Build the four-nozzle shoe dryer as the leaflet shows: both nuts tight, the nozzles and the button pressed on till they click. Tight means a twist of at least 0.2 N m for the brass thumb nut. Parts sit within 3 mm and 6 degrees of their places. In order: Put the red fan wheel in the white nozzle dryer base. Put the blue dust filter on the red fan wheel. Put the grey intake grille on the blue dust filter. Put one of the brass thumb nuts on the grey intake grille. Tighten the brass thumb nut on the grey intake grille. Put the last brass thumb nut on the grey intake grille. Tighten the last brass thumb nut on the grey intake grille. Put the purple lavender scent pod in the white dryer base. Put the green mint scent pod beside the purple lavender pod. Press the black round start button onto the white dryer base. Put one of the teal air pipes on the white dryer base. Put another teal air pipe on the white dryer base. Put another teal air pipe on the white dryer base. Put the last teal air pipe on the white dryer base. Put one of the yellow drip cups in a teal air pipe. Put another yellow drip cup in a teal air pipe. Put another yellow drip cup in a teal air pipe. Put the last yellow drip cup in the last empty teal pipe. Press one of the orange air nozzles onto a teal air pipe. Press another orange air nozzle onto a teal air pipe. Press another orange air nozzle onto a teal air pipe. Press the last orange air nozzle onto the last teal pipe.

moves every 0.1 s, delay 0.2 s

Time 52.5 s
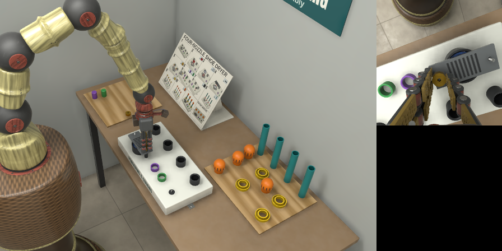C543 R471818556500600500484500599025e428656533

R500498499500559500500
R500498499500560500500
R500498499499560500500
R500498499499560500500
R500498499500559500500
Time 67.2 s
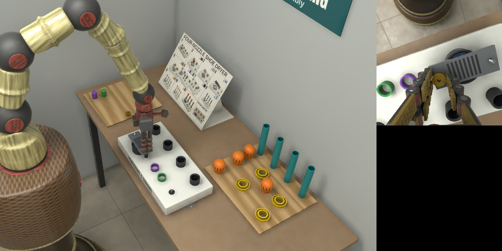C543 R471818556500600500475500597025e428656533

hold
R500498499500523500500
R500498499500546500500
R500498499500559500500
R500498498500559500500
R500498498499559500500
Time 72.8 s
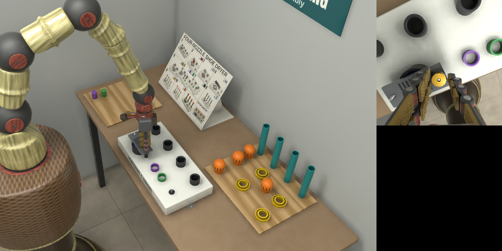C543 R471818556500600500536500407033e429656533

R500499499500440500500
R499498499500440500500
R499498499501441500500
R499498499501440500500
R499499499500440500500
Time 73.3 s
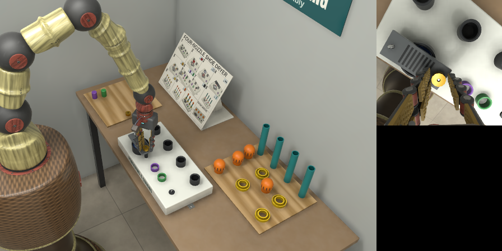C543 R471818556500600500597500474033e429656533

R500499499500440500500
R499499499500441500500
R499498499501441500500
R499498499501440500500
R499498499501440500489
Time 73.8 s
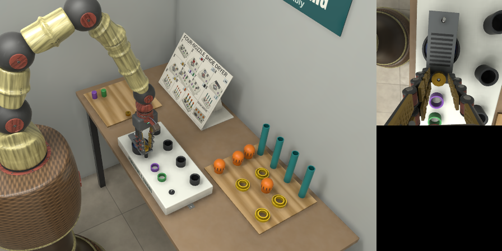C543 R471818556500600500572500570033e429656533

R499498499500441500500
R499499499500445500500
R499499499500463500500
R499499499
hold
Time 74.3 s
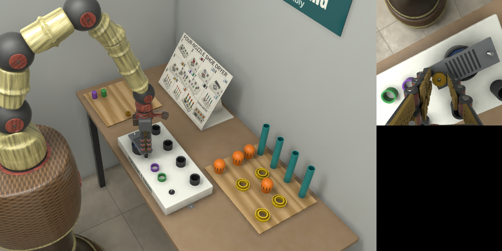C543 R471818556500600500477500597025e429656533

hold
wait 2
R499498499500522500500
R500498499500544500500
R500498499500557500500
R500498499500558500500
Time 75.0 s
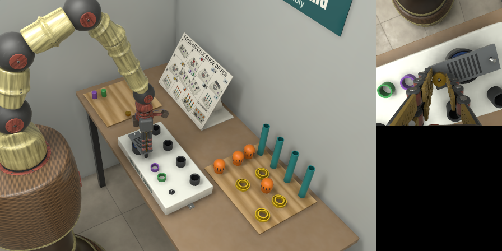C543 R471818556500600500484500599025e429656533

R500498499500558500500
R500498499500557500500
R500498499499557500500
R500498499499558500500
R500498499499558499500
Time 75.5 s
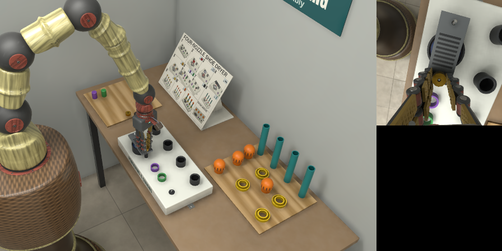C543 R471819556500600500580500560025e429656533

R500498499500558499500
R500498499500557500500
R500498498500557500500
R500498498500558500500
R500498498500558499500
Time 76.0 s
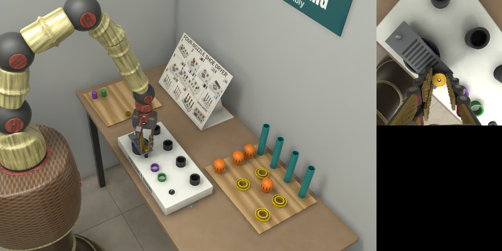C543 R471819556500600500597500474025e429656533

R500498498499558499500
R500498498499557500500
R500498498500558500500
R500498498500558499500
R499498498499558499500
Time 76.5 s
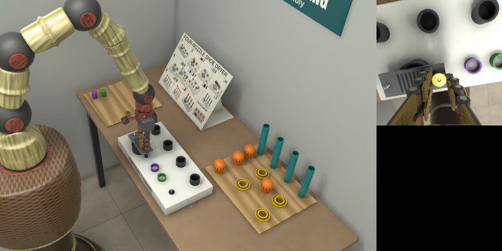C543 R471819556499600500521500402025e429656533

R499498498499557499500
R499498498500557500500
R499498498500554500500
R499498499500536500500
R499499499499516500500
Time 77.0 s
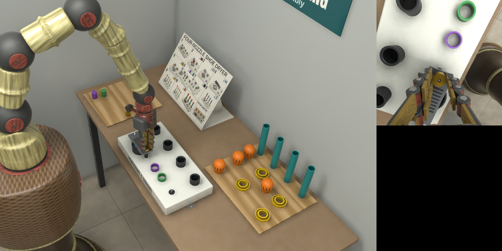C543 R471819556500600500430500429025e429656533

hold
R500499499500500500490
hold
hold
hold
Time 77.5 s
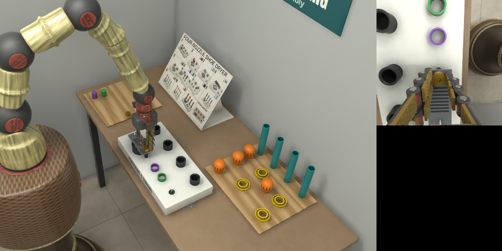C543 R471818556500600500415500447025e429656533

hold
hold
R500499499500501499500
R500499499500507499500
R500499499500513499500
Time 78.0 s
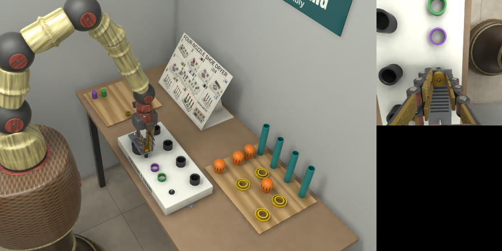C543 R471818556500600500416500446024e429656533

R500499499500517500500
R500499498500517500500
R500499498500512500500
hold
hold
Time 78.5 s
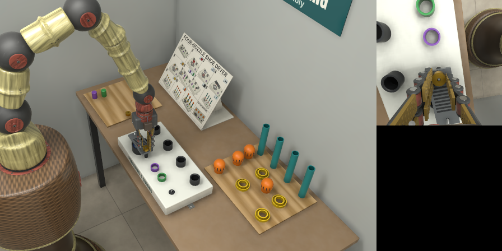C543 R471819556500600500406500466024e429656533

R500498498500507500500
R499498498500512500500
R499498498500516500500
R499498497499515500500
R499498497499511500500
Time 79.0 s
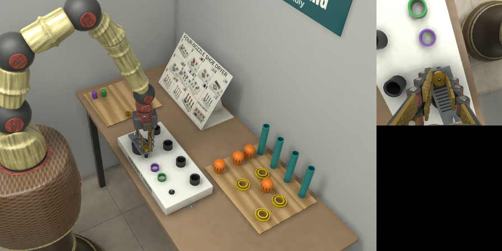C543 R471819557500600500403500477024e429656533

hold
hold
R499498499500500500500
hold
hold
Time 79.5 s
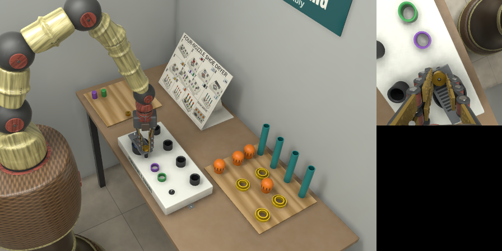C543 R471819557500600500401500488024e429656533

hold
hold
hold
hold
hold
R499498499500500500510
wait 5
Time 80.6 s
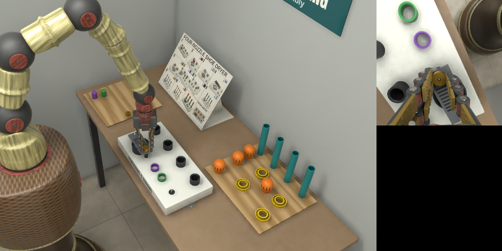C543 R471819557500600500401500488024e429656533

hold
R500495498500501500500
R500489498
R499483500
R497479504500498500500
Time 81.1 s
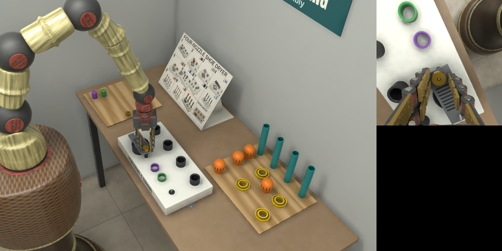C543 R471818557500600500401500488034e429656533

R494482515500493500503
R490488529500488500500
R486496540500484500500
R486500545500482500500
R485503544501481500503
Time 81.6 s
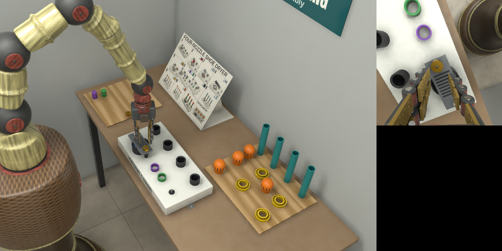C543 R468810565500600500403500478034e422652537

R486504542501481500500
R486505540501481500500
R487505539501481500500
R487506539501481501500
R487507539501481501500
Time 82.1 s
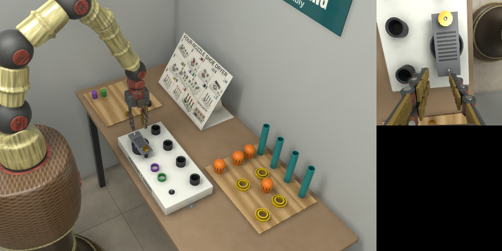C543 R461813585501600499413500450037e419655547

R487508539501481500500
R487509538501481500500
R487510538501481500500
R488510539501481500500
R487512540501481500500
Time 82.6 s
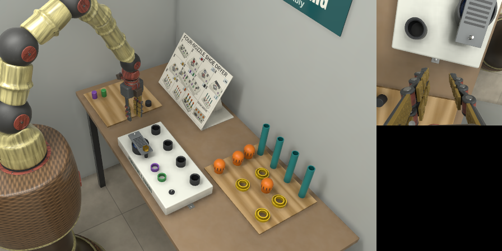C543 R453818607500600499437499422037e416662562

R486514540501481500500
R486518539501482501500
R488520537501483500500
R491520528501487500500
R494516516501491500500
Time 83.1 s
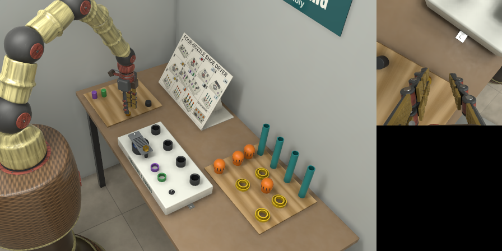C543 R446825625500600499463499407037e413671572

R497509505
R499502500502498500500
hold
hold
R499499499
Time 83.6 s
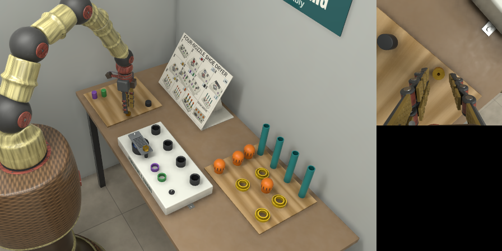C543 R443832633500600500477500403037e412678579

hold
hold
R500500499500497500500
R500503499500492500500
R500507499500489500500
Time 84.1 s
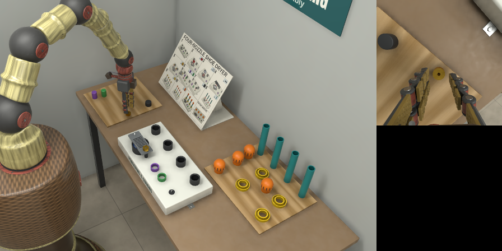C543 R443832633500600500477500403037e412678579

R499511499500488500500
R499512499500491500500
R499510499500495500485
R500506499
R500502499
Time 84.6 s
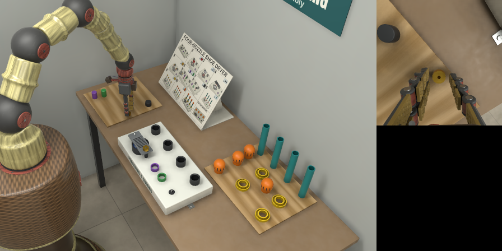C543 R443837634500600500493500400037e413682580

R500499499
hold
hold
R499498499
hold
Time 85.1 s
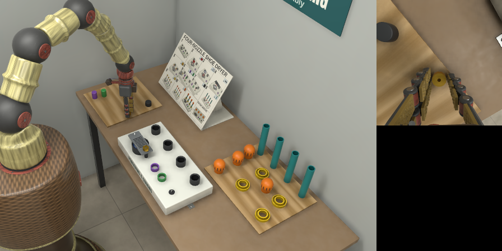C543 R444839634500600500494500400025e414684581

hold
R499498499500500500497
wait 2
R500493498
R500488496501498500500
R502482489501493500500
R503481481500487500500
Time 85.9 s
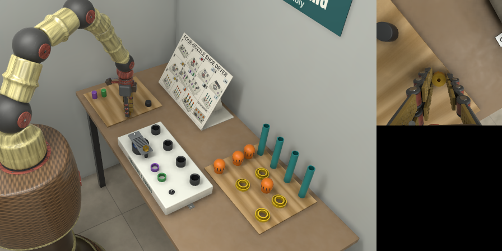C543 R444838633500600500494500400025e414683581

R505480476500483500500
R505481474500482500500
R504482475500481500500
R504483475499481500500
R504484476499481500500
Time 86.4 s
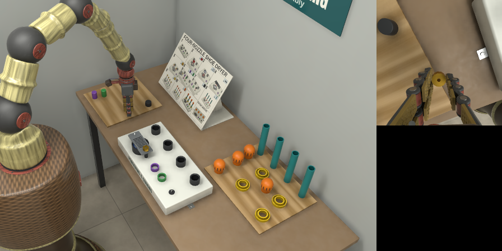C543 R446829623500600501522501403025e414672572

R504485477500481500500
R505485477500481500500
R505485477500481500500
R504485477499481500500
R504486477499481500500
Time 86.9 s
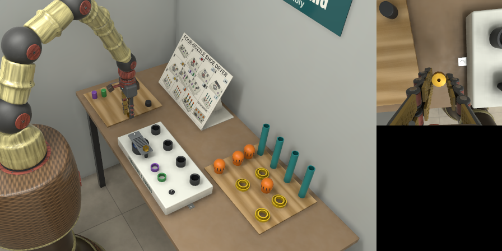C543 R449822611500600501553500415025e415665564

R504487477500481500500
R504487476500482500500
R504487476500482500500
R504487476500481500500
R504488475500481500500
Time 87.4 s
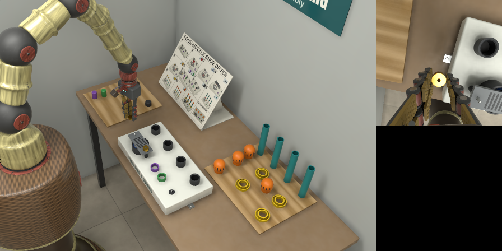C543 R452816600500600501578500437025e415658556

R505488474499481500500
R505488474499481500500
R505489473500481500500
R505492471500482500500
R506496470500482500500
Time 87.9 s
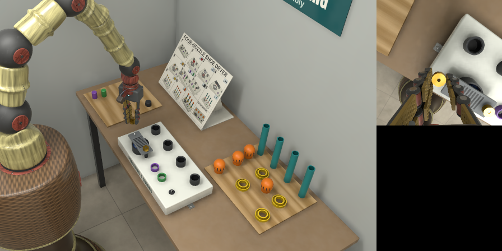C543 R455811588500600500594500466025e416653547

R504502477499486500500
R502506486499490500500
R500505495
R500501498500498500500
hold
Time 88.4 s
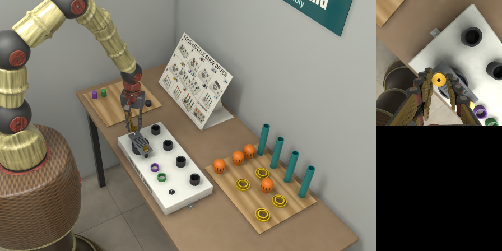C543 R458812578500600500599500487025e417652543

R499498498
hold
R499500500
R499502501
R499504500
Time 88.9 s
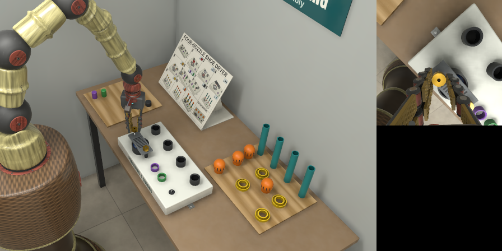C543 R458812578500600500599500488025e418653543

R499504500
R499504499
R499504499
R499504498
R499504498
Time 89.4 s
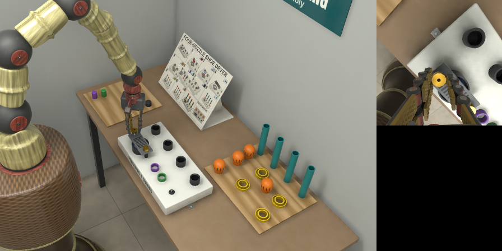C543 R458816579500600500599500488025e419655545

R499504499
hold
hold
R499498499
hold
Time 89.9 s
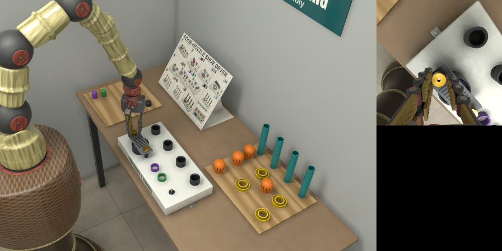C543 R458817579500600500599500487025e420656546

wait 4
R500498499500522500500
R500498498500545499500
R500498498500558499500
R499498498500558499500
R499498499500558500500
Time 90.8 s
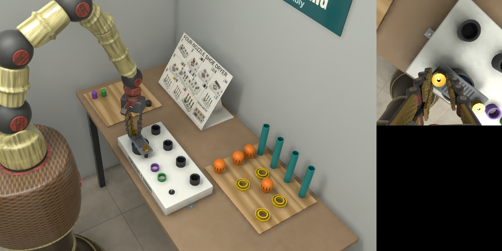C543 R458817579500600500587500451025e420656546

R499498499500558500500
R499498499500558500500
R499498499500558499500
R499498499500558499500
R499498499500558500500
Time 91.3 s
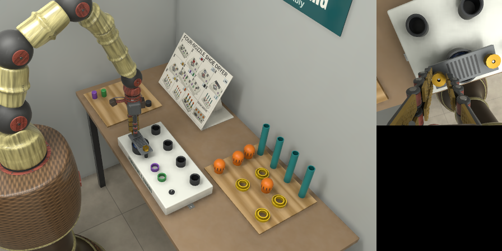C543 R458817579500600500515500401025e420656546

R499498499500559500500
R499498499500559500500
R499498499500558500500
R499498499500558500500
R499498499499558500500
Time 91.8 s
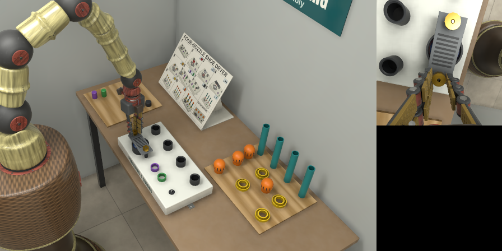C543 R457817579500600500424500435025e420656546

R499498499499558500500
R500498499500558500500
R500498499500555499500
R500498499500536499500
R500498499500515500500
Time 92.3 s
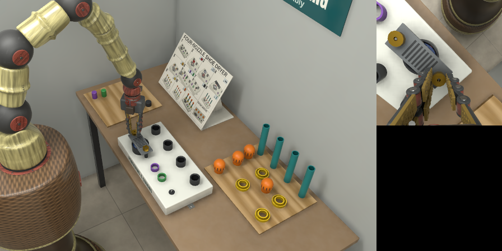C543 R457818579500600500404500529025e420656546

R500498499500503500500
hold
hold
hold
R500498499500500500508
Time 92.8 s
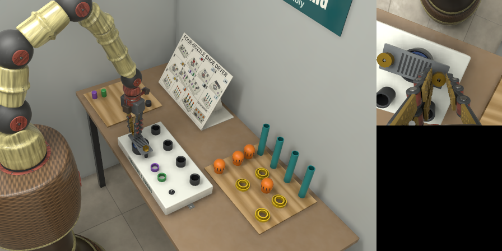C543 R457818579500600500419500559025e420656546

hold
hold
hold
hold
R499499498
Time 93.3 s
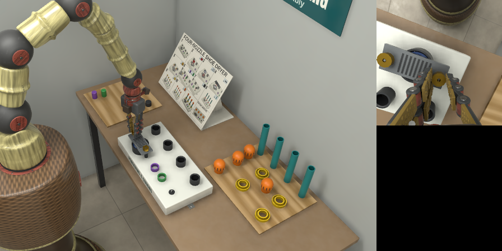C543 R457817579500600500419500559028e420656546

hold
hold
R499498499500487500500
R499498499500465500500
R499498499501448500500
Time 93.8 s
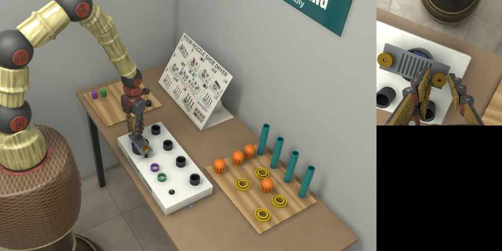C543 R457818579500600500416500554033e420656546

R499498499501442500500
R499499498500441500500
R500499498500440500500
R500499498500440500500
R500498499501440500500
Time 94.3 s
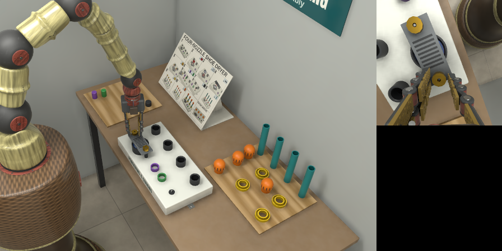C543 R457818579500600500404500471033e420656546

R499498499501441501500
R499498499500441501500
R500498499500440500500
R500498499501440500500
R500498499501441500500
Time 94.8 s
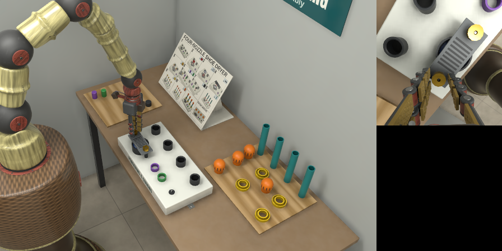C543 R457818578500600500476500403033e420656546

R500499498500441500500
R499499499500440500500
R499499499500440500500
R499498500501440500500
R500498499501440500500
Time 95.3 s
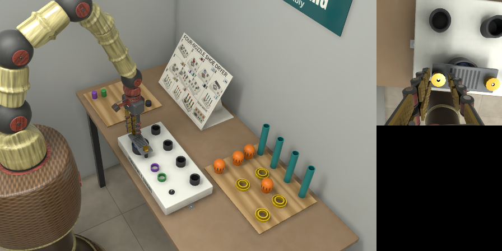C543 R458818579500600500578500438033e420656546

R499498499500441500500
R499498499500441500500
R499498500500440500500
R500498499500440500500
R499499499500441500500
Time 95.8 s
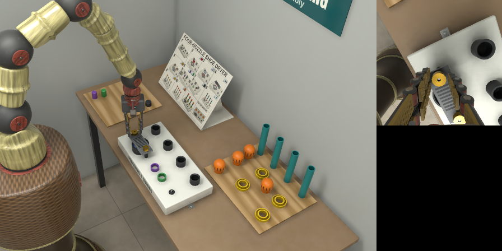C543 R457818579500600500597500525033e420656546

R499499499501441500500
R499498499501440501500
R499498499500440500500
R499498499500440500489
R499498499501441500500
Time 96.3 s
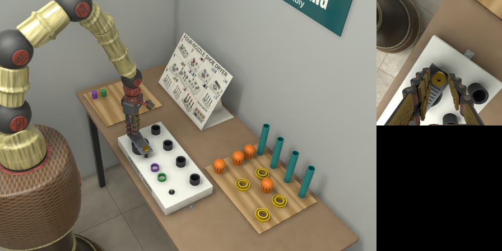C543 R458818579500600500517500598033e420656546

R500498498501453500500
R500499498500475500500
R499499499
hold
hold
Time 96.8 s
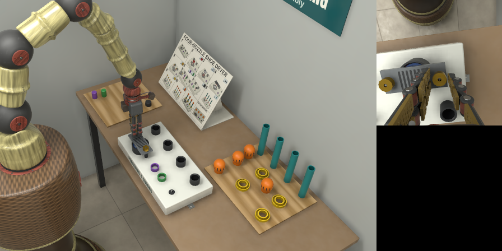C543 R458818579500600500456500590033e420656546

hold
hold
R499498499500523500500
R499498499500546500500
R499498499500559500500
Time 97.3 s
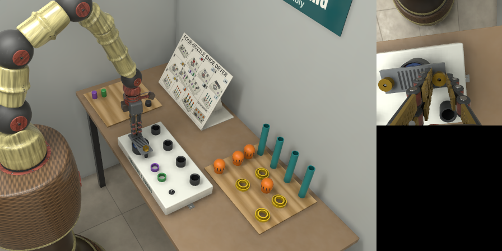C543 R457818579500600500457500590025e420656546

R499498499500559499500
R500498499500559499500
R500498499500560500500
R500498499500560500500
R500498499500557500500
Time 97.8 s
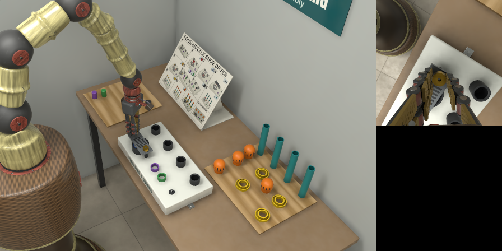C543 R457818579500600500561500579025e420656546

R500498499500544500500
R500498499500530500500
R500498499500522500500
R500498499500520500500
R500498499500519500500
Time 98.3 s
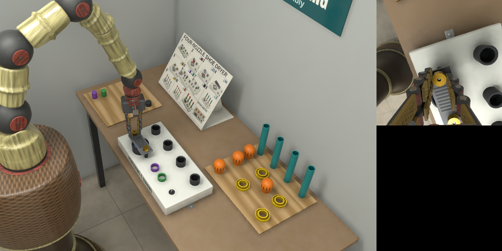C543 R457818579500600500598500521025e420656546

R500498499500522499500
R500498499500535499500
R500498499500549500500
R500498499500557500500
R500498499499559500500
